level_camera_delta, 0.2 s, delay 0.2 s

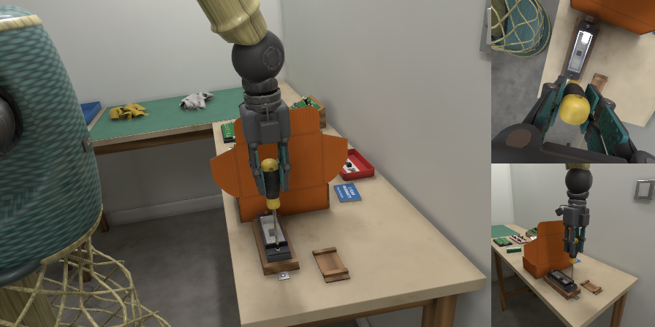R 8 338 646, 0 100 2, 99 0 14, 31. Camera 549, -5 42 91, 99 12 0

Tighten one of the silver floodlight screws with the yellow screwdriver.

R500493499498487500491
